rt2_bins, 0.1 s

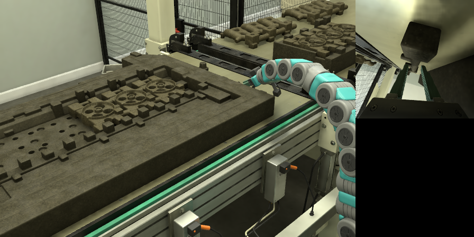R 728 -204 211, 82 -11 -56, 0 98 -20, 34. Camera -281 972 917, 68 -55 -49, -65 -76 -5

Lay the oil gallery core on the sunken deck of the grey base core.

0 131 127 125 128 128 128 147
